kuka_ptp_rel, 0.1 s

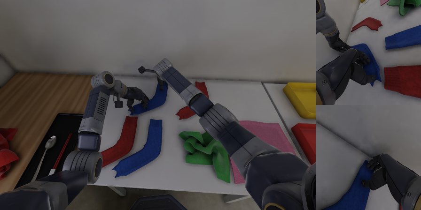R joints -1 60 -44 37 11 -61 46, 716 -91 776, 0 0 -100, 97 -23 0, 45, tips 15 17 124, 21 77 125, 4 76 125, -12 78 122, -27 80 109. L joints -3 41 -7 62 37 -85 -61, 569 46 776, 0 0 -100, -30 95 0, 45, tips 15 -17 124, 21 -77 125, 4 -77 125, -12 -77 122, -27 -80 109. Torso joints 516. Base. Head -6 52. Camera 109 -7 1371, 62 -6 -78, -10 -100 0

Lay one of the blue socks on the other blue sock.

R: PTP_REL {A1 0.06, A2 -0.17, A3 -0.04, A4 0.26, A5 -0.09, A6 -0.08, A7 0.09}
R: GRIP(38.1)
R: SET_thumb({thumb_x -0.1, thumb_y 2.6, thumb_z 0.0})
R: SET_index({index_x 0.0, index_y -2.6, index_z 0.0})
R: SET_middle({middle_x 0.0, middle_y -2.1, middle_z 0.0})
R: SET_ring({ring_x 0.0, ring_y -2.4, ring_z 0.0})
R: SET_little({little_x 0.0, little_y -1.9, little_z 0.0})
L: PTP_REL {A1 -0.12, A2 0.06, A3 -0.02, A4 -0.25, A5 -0.01, A6 0.21, A7 0.00}
L: GRIP(37.8)
L: SET_thumb({thumb_x 0.1, thumb_y -2.6, thumb_z 0.0})
L: SET_index({index_x 0.0, index_y 2.6, index_z 0.0})
L: SET_middle({middle_x 0.0, middle_y 2.1, middle_z 0.0})
L: SET_ring({ring_x 0.0, ring_y 2.4, ring_z 0.0})
L: SET_little({little_x 0.0, little_y 1.9, little_z 0.0})
